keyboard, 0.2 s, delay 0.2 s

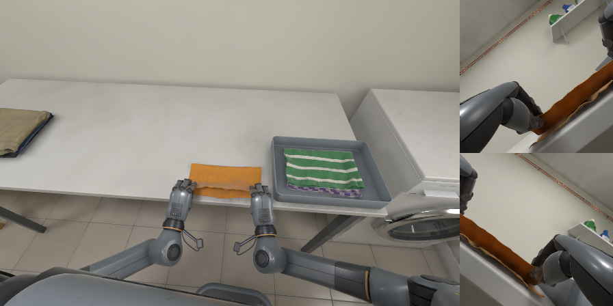R 84 634 335, -4 50 86, -2 -86 50, 0, tips 16 42 123, 24 53 126, 6 52 125, -13 48 121. L -134 630 350, 11 50 86, -9 87 -49, 0, tips 15 -39 125, 24 -51 125, 6 -50 125, -13 -48 121. Base. Head 9 52. Camera 1466, 0 78 62, 100 0 0

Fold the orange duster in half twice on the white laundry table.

R> r2 w1 z6 thumb 0 -4 0 index 0 3 0 middle 0 3 0 ring 0 3 0 L> r2 w1 z4 thumb 1 4 -1 index 0 -4 0 middle 0 -4 0 ring 0 -4 0
